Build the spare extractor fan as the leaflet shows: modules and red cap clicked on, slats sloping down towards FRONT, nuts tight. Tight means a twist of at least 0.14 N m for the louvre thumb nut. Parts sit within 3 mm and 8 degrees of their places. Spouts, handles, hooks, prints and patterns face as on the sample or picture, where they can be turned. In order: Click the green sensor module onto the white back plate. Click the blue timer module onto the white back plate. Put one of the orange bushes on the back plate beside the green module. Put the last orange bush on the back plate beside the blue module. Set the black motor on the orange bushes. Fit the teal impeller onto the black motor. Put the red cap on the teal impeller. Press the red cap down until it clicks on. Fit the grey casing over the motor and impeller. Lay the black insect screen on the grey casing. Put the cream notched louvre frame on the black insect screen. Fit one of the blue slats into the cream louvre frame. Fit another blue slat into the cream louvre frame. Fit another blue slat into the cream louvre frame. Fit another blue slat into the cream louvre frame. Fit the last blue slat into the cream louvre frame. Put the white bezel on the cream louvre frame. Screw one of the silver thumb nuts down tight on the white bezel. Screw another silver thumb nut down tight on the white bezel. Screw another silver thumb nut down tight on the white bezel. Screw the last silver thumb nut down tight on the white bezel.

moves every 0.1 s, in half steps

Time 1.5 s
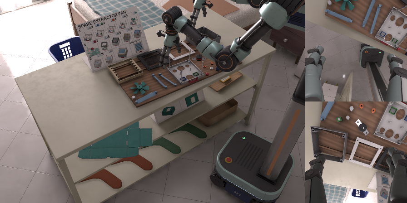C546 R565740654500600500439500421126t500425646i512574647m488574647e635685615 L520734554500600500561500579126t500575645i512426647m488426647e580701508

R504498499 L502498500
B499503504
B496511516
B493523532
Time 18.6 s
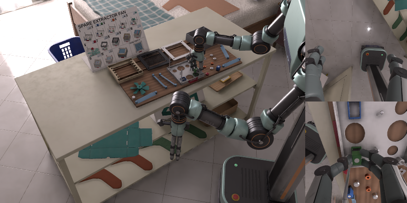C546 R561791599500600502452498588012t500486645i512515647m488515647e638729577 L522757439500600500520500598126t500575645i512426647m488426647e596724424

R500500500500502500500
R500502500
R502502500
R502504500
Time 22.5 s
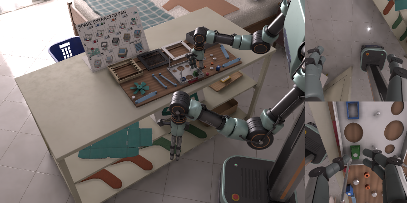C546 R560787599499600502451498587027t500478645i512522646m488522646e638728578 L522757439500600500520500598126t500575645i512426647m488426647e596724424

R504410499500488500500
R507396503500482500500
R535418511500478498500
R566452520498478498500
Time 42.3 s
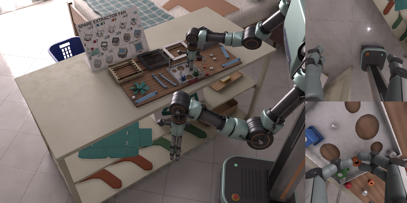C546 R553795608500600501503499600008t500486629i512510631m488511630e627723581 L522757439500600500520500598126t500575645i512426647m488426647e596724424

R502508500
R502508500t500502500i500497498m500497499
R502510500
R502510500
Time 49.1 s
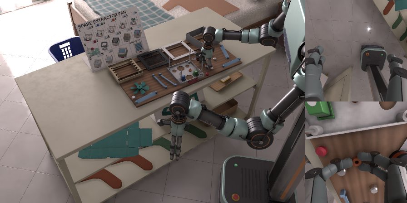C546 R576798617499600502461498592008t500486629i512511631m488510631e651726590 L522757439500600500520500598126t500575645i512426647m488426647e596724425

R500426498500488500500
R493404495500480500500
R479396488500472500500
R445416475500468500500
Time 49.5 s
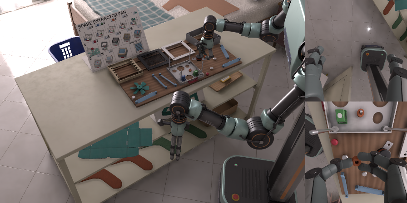C546 R573778615499600502446497584008t500486629i512511631m488510631e652723595 L522756439500600500520500598126t500575645i512426647m488426647e596724425

R411448460500466500500
R395490452500466498500
R391516451500466500500
R397538453500468500500
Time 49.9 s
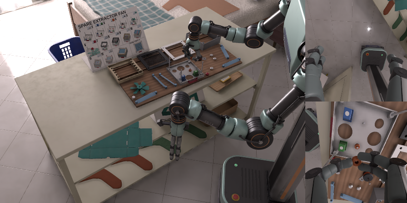C546 R550778605499600501427499568008t500486629i512511631m488510631e630724584 L522757439500600500520500598126t500575645i512426647m488426647e596724425

R410552456500468500500
R435562467500472502500
R461562482500478502500
R481552490500488502500
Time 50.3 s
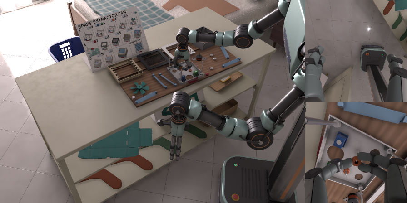C546 R538790599499600500416499554008t500486629i512511631m488510631e613718575 L522757439500600500520500598126t500575645i512426647m488426647e596724424

R495532497502496502500
R502516500
R502504502500500502500
hold
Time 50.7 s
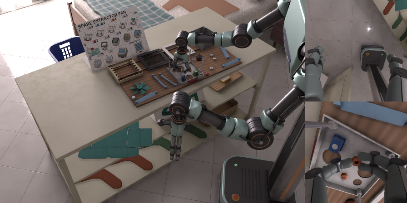C546 R537794599499600501415498552008t500486629i512511631m488510631e611716575 L522757439500600500520500598126t500575645i512426647m488426647e596724424

hold
hold
R502502500
R502506502
R502508500
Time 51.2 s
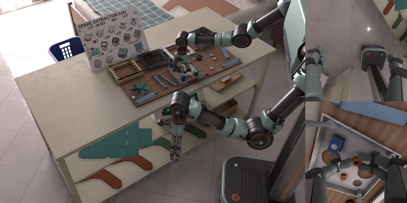C546 R537795599499600501415498552008t500486629i512511631m488510631e611716575 L522757439500600500520500598126t500575645i512426647m488426647e596724424

R502508500
R502510500
R502508500
R504508499
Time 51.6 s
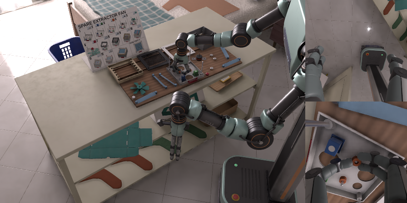C546 R537798599499600501415498552008t500486629i512511631m488510631e610715575 L522757439500600500520500598126t500575645i512426647m488426647e596724424

R502510500
R502510500
R502508500
R502506500
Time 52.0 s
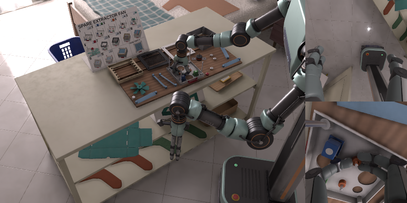C546 R537800599499600501415498552008t500486629i512511631m488510631e609714575 L522757439500600500520500598126t500575645i512426647m488426647e596724424

hold
hold
hold
hold
hold
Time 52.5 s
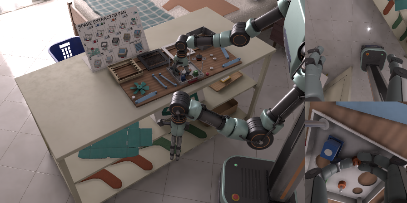C546 R536801599499600501415498552008t500486629i512510631m488510631e608714575 L522757439500600500520500598126t500575645i512426647m488426647e596724424

R504496499
hold
hold
R504498501t500502500i500498499
Rt500501500i500499500m500499500
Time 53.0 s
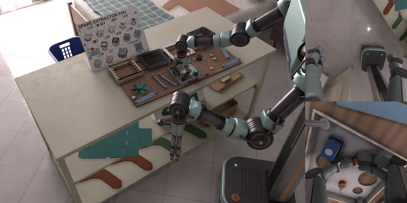C546 R537801599499600501415498552008t500485629i512511631m488510631e609714575 L522757439500600500520500598126t500575645i512426647m488426647e596724424

Rt500499500i500501500m500501500
Rt500498500i500502500m500502500
Rt500497500i500504500m500504500
Rt500496500i500504500m500504500
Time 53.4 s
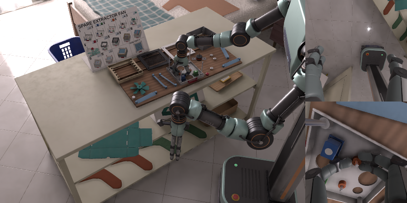C546 R537801599499600501415498552011t500484629i512512631m488512631e609714575 L522757439500600500520500598126t500575645i512426647m488426647e596724424

Ri500505500m500505500
Rt500499500
hold
Rt500501500
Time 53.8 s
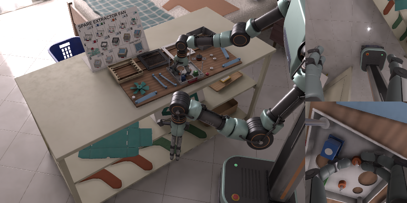C546 R537801600499600501415498552019t500481629i512517631m488517631e609714575 L522757439500600500520500598126t500575645i512426647m488426647e596724424

hold
R502486500
R502472498
R504454499500506500500
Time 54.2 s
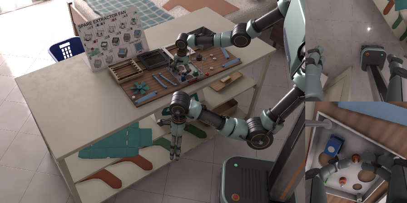C546 R537798599498600501415498552019t500482629i512517631m488517631e610715575 L522757439500600500520500598126t500575645i512426647m488426647e596724424

R506440499500514500500
R507420505500528500500
R513404511498544500500t500497500i500503500m500503500
R530404534498554500500t500489501i500511500m500512500
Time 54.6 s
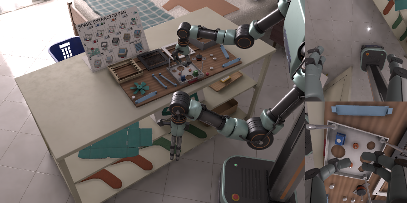C546 R538782601498600501428498569019t500481629i512518631m488518631e615719576 L522757439500600500520500598126t500575645i512426647m488426647e596724424

R552422558498558498500t500486500i500514500m500514500
R569446579498560498500
R577472589498560498500
R582492594500560498500
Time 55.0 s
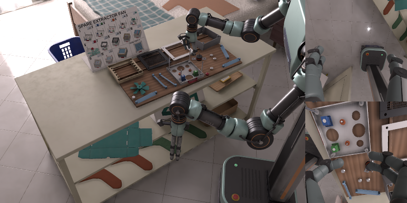C546 R553770619499600501469499595046t500468629i512531631m488531631e627719590 L522757439500600500520500598126t500575645i512426647m488426647e596724424

R580506593500560498500
R572528582498558500500
R565548572498556500500
R549560553500548500500
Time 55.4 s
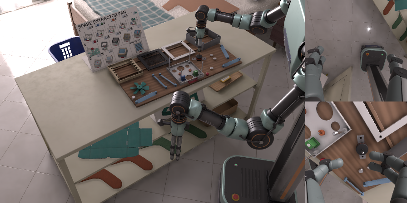C546 R568777636500600500511500599047t500467629i512532631m488531631e640715602 L522757439500600500520500598126t500575645i512426647m488426647e596724424

R527562531500536500500
R511550512500520500500
R504536501502508500500
R502516498
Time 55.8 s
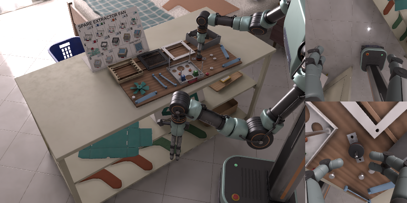C546 R570788639500600500524500597047t500467629i512532631m488531631e640716602 L522757439500600500520500598126t500575645i512426647m488426647e596724424

hold
hold
R502504500
R502514500
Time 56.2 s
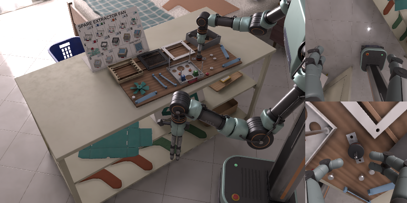C546 R570788639500600500524500597047t500467629i512532631m488531631e639716601 L522757439500600500520500598126t500575645i512426647m488426647e596724424

R500528498
R502538498
R502542498
R502536500
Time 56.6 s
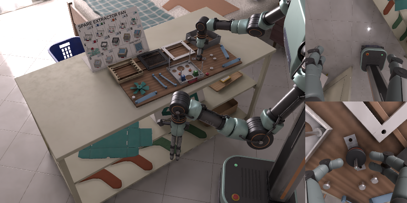C546 R570796639500600500524500597047t500467629i512532631m488531631e636717599 L522757439500600500520500598126t500575645i512426647m488426647e596724424

R502524498
R502514498
R502506500
hold
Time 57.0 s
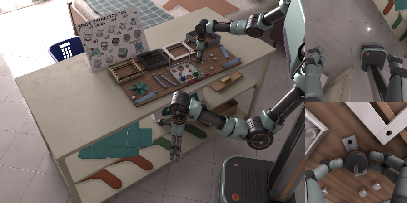C546 R570800639500600500524500597047t500467629i512532631m488531631e634717598 L522757439500600500520500598126t500575645i512426647m488426647e596724424

hold
R502496498t500503500i500497499m500497499
Rt500504500i500496499m500496499
Ri500495500m500495500
Rt500506500i500495500m500495500
Ri500495500m500495500
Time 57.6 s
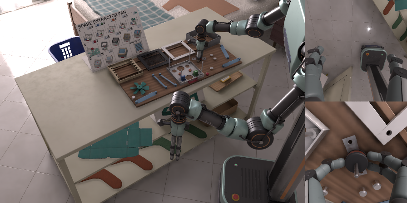C546 R570800639500600500524500597040t500471629i512528630m488528631e634717598 L522757439500600500520500598126t500575645i512426647m488426647e596724424

Ri500495500m500495500
Rt500498500i500499500m500499500
Rt500502499i500497499m500497499
Rt500506497i500495498m500495498
Rt500510496i500493497m500493497
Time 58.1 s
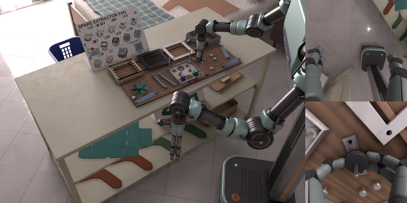C546 R570800639500600500524500597034t500473629i512525631m488524631e634717598 L522757439500600500520500598126t500575645i512426647m488426647e596724424

Rt500509496
Rt500510496i500491497m500492497
hold
Rm500491497
hold
R502496500
R502486500
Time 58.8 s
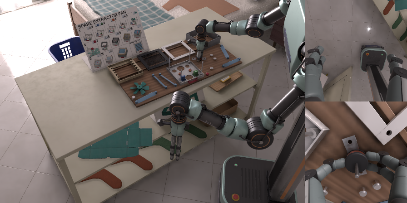C546 R570800639500600500524500597034t500474629i512524631m488524631e634717598 L522757439500600500520500598126t500575645i512426647m488426647e596724424

R502474500
R502454500
R502432500
R502410498
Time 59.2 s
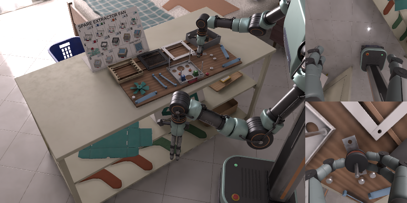C546 R570789639500600501524500597034t500474629i512524631m488524631e638717600 L522757439500600500520500598126t500575645i512426647m488426647e596724424

R503402497
R502406500
R502422500
R502446498
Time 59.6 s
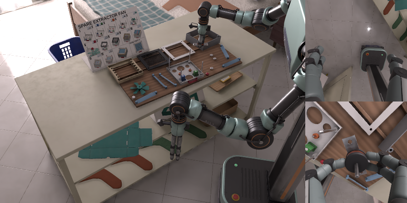C546 R570771639500600501524499597034t500474629i512524631m488524631e643713606 L522757439500600500520500598126t500575645i512426647m488426647e596724424

R502466498
R502482498
hold
hold
hold
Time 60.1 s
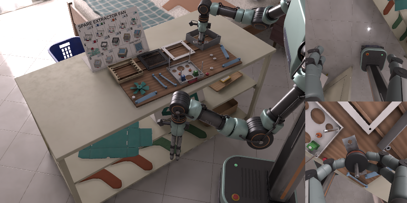C546 R570768639500600500524500597034t500474629i512524631m488524631e643712607 L522757439500600500520500598126t500575645i512426647m488426647e596724424

B506501500
B517504500
B530506500
B541508500
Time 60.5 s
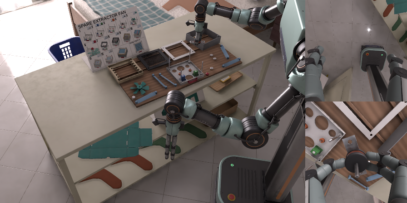C546 R565768639499600500524500597034t500474629i512524631m488524631e636712607 L517756439499600500520500598126t500575645i512426647m488426647e589724425

R491500498500500498500 B550510500
B555511499
B557511499
B556511499
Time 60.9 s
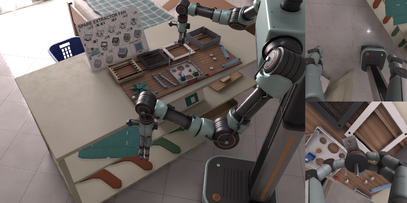C546 R537769639500600500524500597034t500474629i512524631m488524631e613712607 L489757439500600500520500598126t500575645i512426647m488426647e566724425

B553511500
B546509500
B538507500
R506496499 B528505499
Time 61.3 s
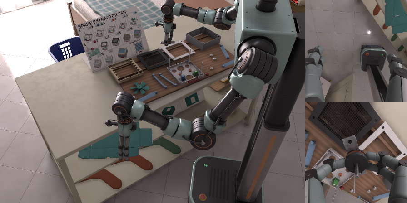C546 R517768639501600500524500597034t500474629i512524631m488524631e593712608 L469757439501600500520500598126t500575645i512426647m488426647e545724425

B515503500
hold
hold
hold
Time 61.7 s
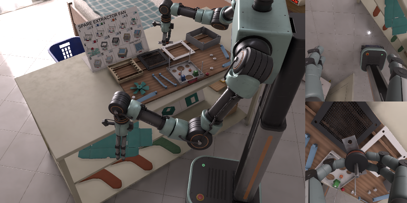C546 R516768639500600500524500597034t500474629i512524631m488524631e590712608 L468757439500600500520500598126t500575645i512426647m488426647e542724424

hold
hold
hold
hold
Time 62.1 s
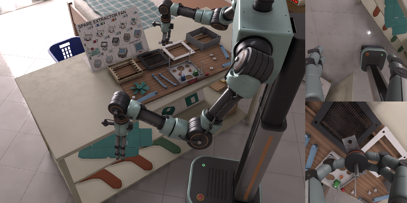C546 R515769639500600500524500597034t500474629i512524631m488524631e589712608 L467757440500600500520500598126t500575645i512426647m488426647e541724425

hold
hold
hold
R505488493500498500500
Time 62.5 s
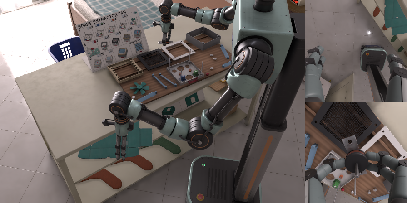C546 R516768639500600500524500597034t500474629i512524631m488524631e589712608 L468757439500600500520500598126t500575645i512426647m488426647e542724425

R509480486500496500500
R528480467500490500500
R545488445500484502500
R563500425500478502500
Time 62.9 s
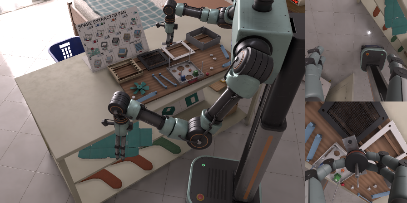C546 R522766631500600500515500599034t500474629i512524631m488524631e598712610 L467757440500600500520500598126t500575645i512426647m488426647e541724425

R573512414500474500500
R578526407500470500500
R574540408500470500500
R566558420500472500500
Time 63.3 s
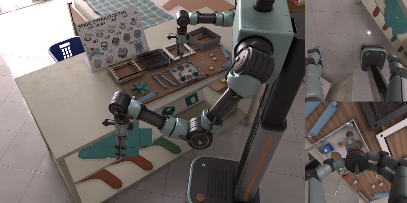C546 R538773612499600501493499600034t500474629i512524631m488524631e617712608 L468757439500600500520500598126t500575645i512426647m488426647e541724425

R553574435500472500500
R537578455500476500500
R521572475500482500500
R508556490
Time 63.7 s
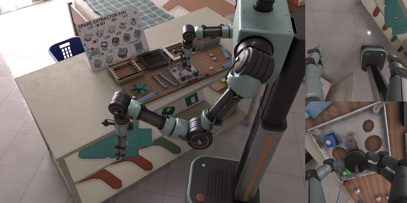C546 R545788604499600501479499598034t500474629i512524631m488524631e624719596 L468757439500600500520500598126t500575645i512426647m488426647e541724425

R502534498
R502514500
R502502500t500509497i500491496m500491496
hold
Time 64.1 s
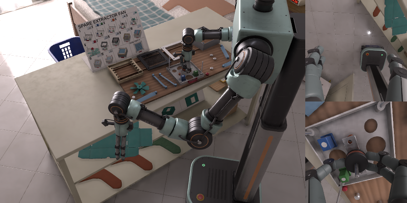C546 R545793604499600501478499597033t500474629i512524631m488524631e624721593 L467757439500600500520500598126t500575645i512426647m488426647e541724425

hold
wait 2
R500496500
hold
hold
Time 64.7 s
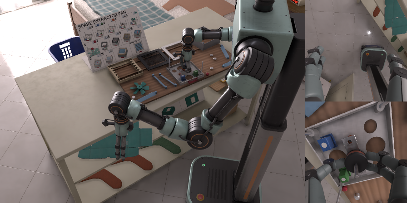C546 R545793604499600501478499597033t500474630i512524631m488524631e623721593 L467757439500600500520500598126t500575645i512426647m488426647e541724425

hold
R502500500
R502504500500498502500
R500508500
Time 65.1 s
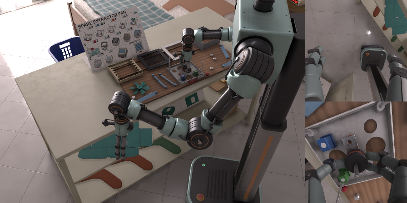C546 R545793604499600501477498597033t500474630i512524631m488524631e623721593 L468757439500600500520500598126t500575645i512426647m488426647e541724425

R502510498500500500500
R502508498
R502508500
R502508500
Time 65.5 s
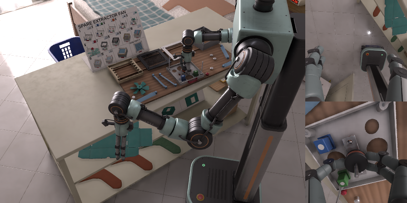C546 R545795604499600501477499597033t500474630i512524631m488524631e623722591 L467757439500600500520500598126t500575645i512426647m488426647e541724425

R502506500
R502502498
hold
hold
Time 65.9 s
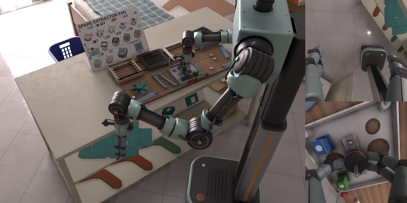C546 R545797604499600501477498597033t500473630i512524631m488524631e623723591 L468757439500600500520500598126t500575645i512426647m488426647e541724425

hold
R502498500t500505498i500495498m500496498
Rt500501500i500499500m500499500
Rt500498500i500502500m500502500
Rt500497500i500503500m500503500
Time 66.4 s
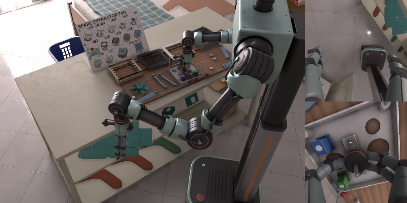C546 R545797604499600501477499597034t500473630i512524631m488524631e623723591 L468757439500600500520500598126t500575645i512426647m488426647e541724425

Rt500496500i500504500m500504500
Rt500496500i500505500m500505500
Rt500498500
hold
